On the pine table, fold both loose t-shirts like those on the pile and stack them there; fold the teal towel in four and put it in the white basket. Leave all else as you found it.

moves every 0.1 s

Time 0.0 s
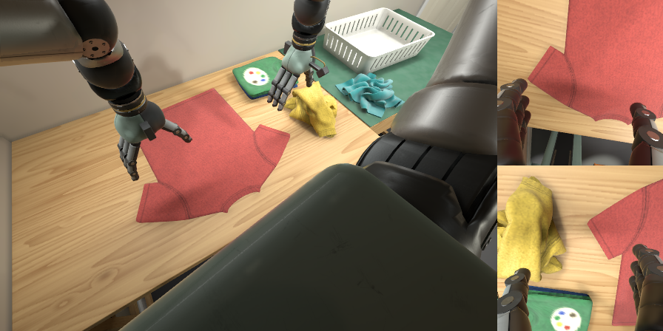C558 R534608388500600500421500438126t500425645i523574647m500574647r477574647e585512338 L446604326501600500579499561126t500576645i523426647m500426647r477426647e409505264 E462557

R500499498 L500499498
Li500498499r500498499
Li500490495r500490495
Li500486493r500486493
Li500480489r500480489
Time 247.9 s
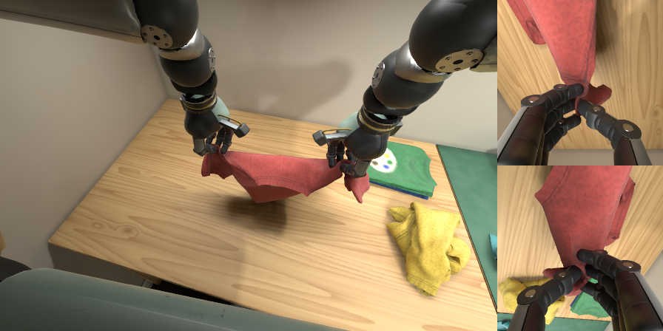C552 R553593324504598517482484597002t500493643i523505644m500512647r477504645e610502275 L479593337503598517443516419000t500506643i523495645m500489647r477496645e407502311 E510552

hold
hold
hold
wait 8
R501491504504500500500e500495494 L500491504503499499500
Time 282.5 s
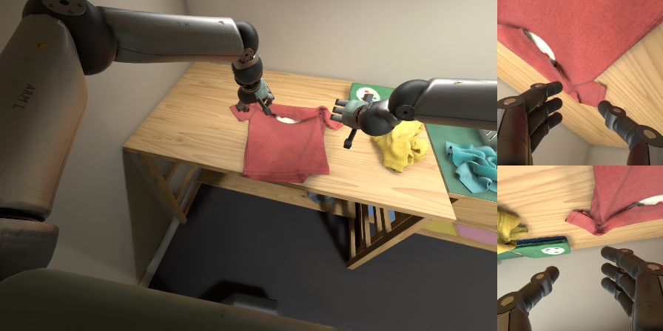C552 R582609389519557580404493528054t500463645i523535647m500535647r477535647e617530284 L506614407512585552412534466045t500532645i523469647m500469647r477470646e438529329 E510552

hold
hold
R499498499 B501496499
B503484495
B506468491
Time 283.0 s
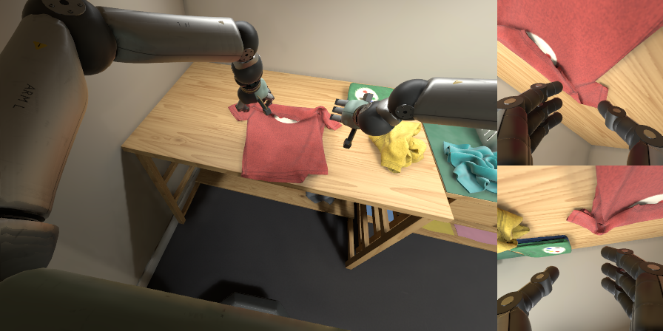C552 R582608389519557580404493528054t500463645i523535647m500535647r477535647e620530283 L506614407513585552413534466045t500532645i523469647m500469647r477470646e441529330 E510552

R505501499 L504499498 B508457488
B508453487
B507458488
B506470492
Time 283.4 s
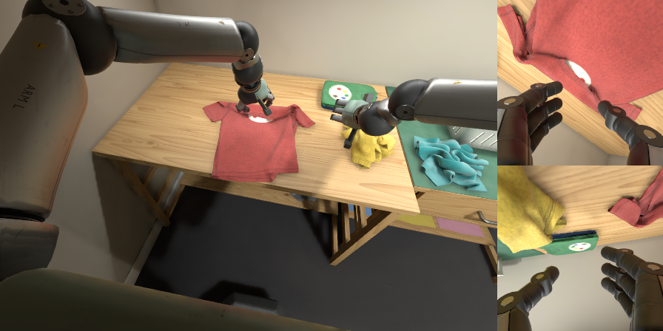C553 R581609389519557580404492528054t500463645i523535647m500535647r477535647e615530284 L505614407512585552412533466045t500532645i523469647m500469647r477470646e436529329 E510552

B503487496
hold
hold
hold
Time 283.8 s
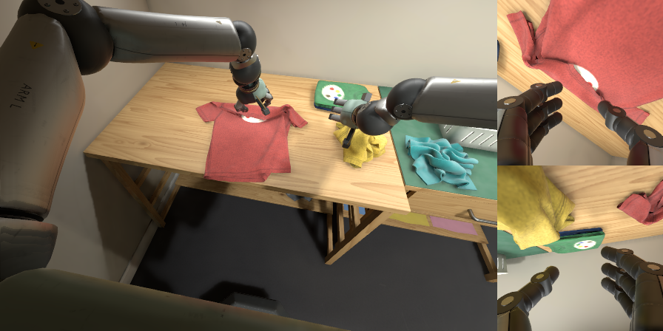C553 R581608389519557580404493528054t500463645i523535647m500535647r477535647e617530284 L505614407513585552413534465045t500532645i523469647m500469647r477470646e438529329 E510552

hold
hold
L501499499
hold
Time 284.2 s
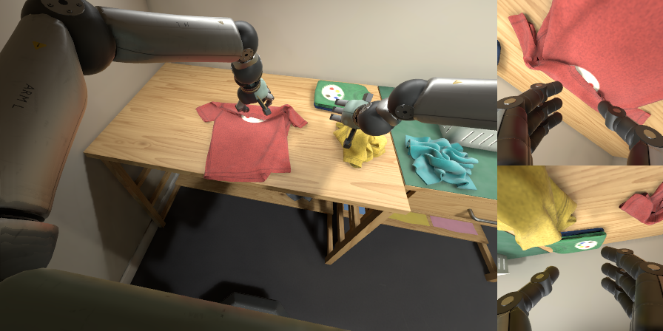C552 R581609389519557580404493528054t500463645i523535647m500535647r477535647e616530284 L506614407512585552412534466045t500532645i523469647m500469647r477470646e438529329 E510552

hold
R499498496499497496500 L502499495499501501500
R500499493498494492500t500499500i500501500r500501500e503501497 L507500491497503502500
R501499492498493490500e504502496 L509500489496504502500
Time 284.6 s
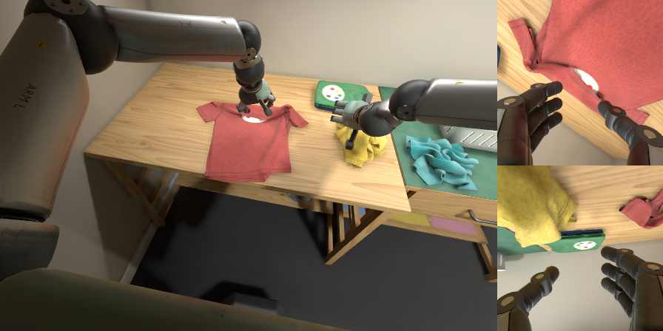C553 R582609388519557580403497525054t500463645i523535647m500535647r477535647e618530283 L507614406512585550412533466045t500532645i523469647m500469647r477470646e440528329 E510552

R501499492498493490500e505505496 L508500488496503502500
R500498492498492490500e506506496 L508500488497503502500
R500498492498492490500m500501500 L508500489497504502500
R500498492498492490500 L508500488496504503500
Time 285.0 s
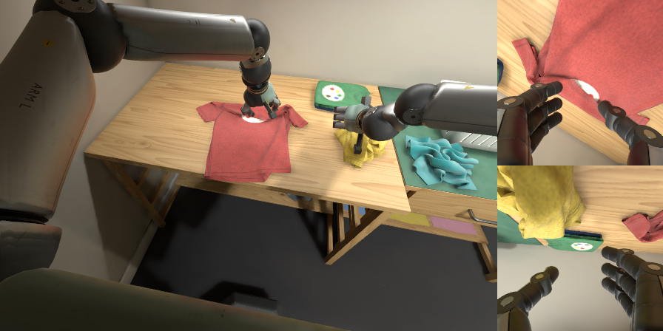C552 R582609385518557580402514512055t500463645i523536647m500535647r477536647e620531281 L511615400512589545409527470045t500532645i523469647m500469647r477470646e443528329 E510552

R500498492498493490500 L508500488496503503500
R500498492498492490500e504502496 L509500488496503502500
R500498492498492489500t500499500i500501500m500501500r500501500e507506493 L509500487496504502500
R500499491498492489500 L509500487496504503500
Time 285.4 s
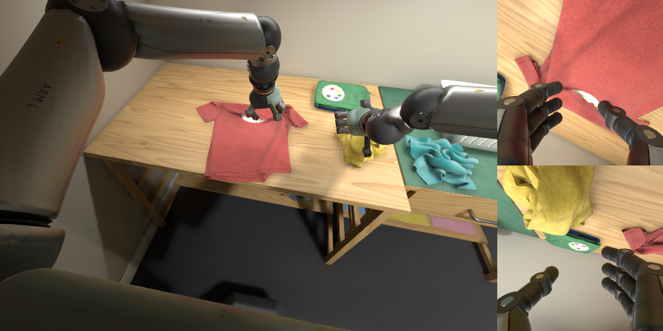C552 R582608381517557581405530500056t500463645i523536647m500536647r477536647e622531278 L515615395511592538406522474045t500532645i523469647m500469647r477470646e447527329 E510552

R500498491498491489500 L510500487496504503500
R500498491498491489500e504501496 L509501487496504503500
R500498490497491488500t500499500i500501500m500501500r500501500e506506495 L509501487496504503500
R500498491497491488500 L509501487495504503500
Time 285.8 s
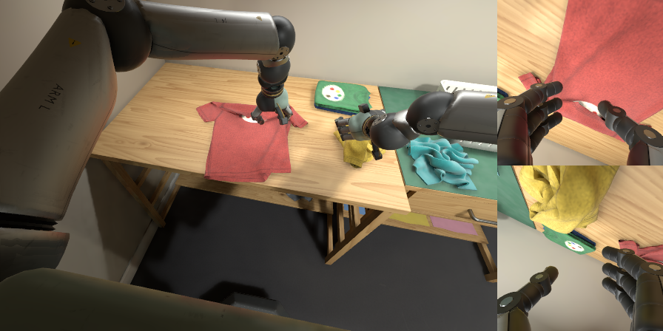C552 R583608378516557581412546486057t500462645i523536647m500537646r477536647e625531275 L520616390508594532404516479045t500532645i523469647m500469647r477470646e453527328 E510552

R499499491498491488500t500498500i500501500r500501500 L509501487495504503500
R499499491498491487500i500501500m500501500r500501500e503502496 L509501488495504502500
R499498490497490487500e505505495 L509501488495505503500
R499498490497490487500e504502495 L508502489495505503500
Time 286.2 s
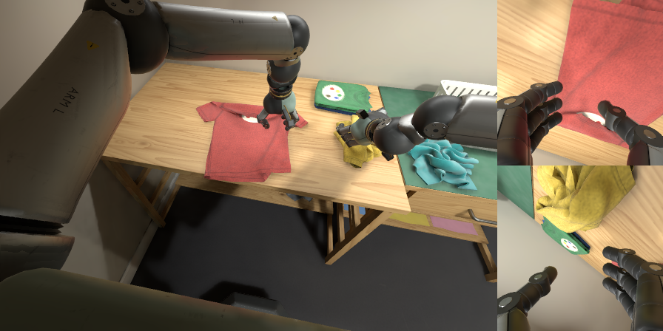C552 R583608374516557581426560472059t500461645i523537647m500537646r477537647e627532273 L524617384506597524402510484045t500532645i523469647m500469647r477470646e460527327 E510552

R499499490497490486500i500501500m500501500r500501500e502498496 L508502489496504503500
R498500490498489486500e504503495 L507503489496503502500
R498498491499489486500t500499500i500501500m500501500r500501500e507507492 L507503490497503501500
R498499491498489486500i500501500r500501500e506505492 L506504490497503501500
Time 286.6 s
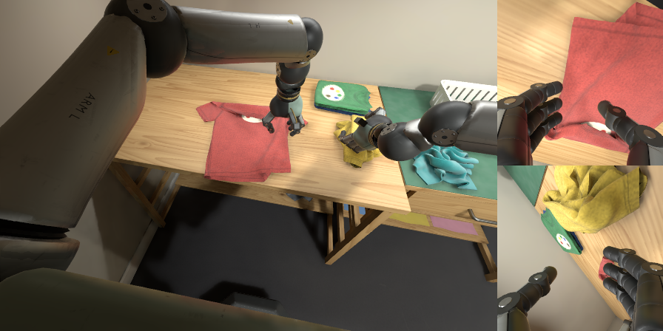C552 R583608370514557581446573459060t500461645i523538647m500538646r477538647e629533269 L528618380504598518401506489045t500532645i523469647m500469647r477470646e465528326 E510552

R497500491498489486500e503500495 L507504490498503501500
R497501491498488486500e504502494 L507505490498503500500
R497501491498488486500t500499500i500501500m500501500r500501500e506507492 L506506491497503500500
R497501491498489486500e505507493 L506506491497503501500
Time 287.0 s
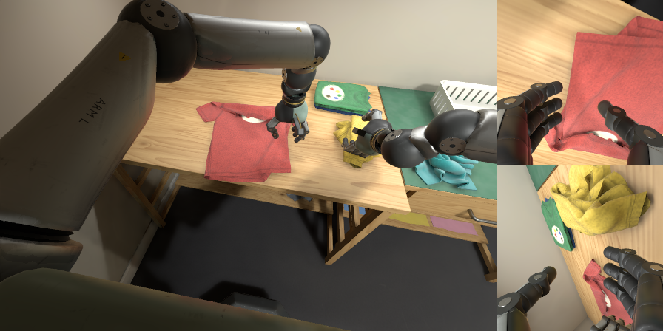C552 R582608367512557582471581448061t500460645i523538647m500538646r477538647e631534266 L531621376503599514400504494045t500532645i523469647m500469647r477470646e469530325 E510552

R497501491499489486500t500498500i500502500m500502500r500502500 L506506491497503501500
R497501491499488486500e504503494 L506507491497503501500
R497501491498488486500e505507494 L505507492498502500500
R497501491498489486500e504507495 L505507492498502500500
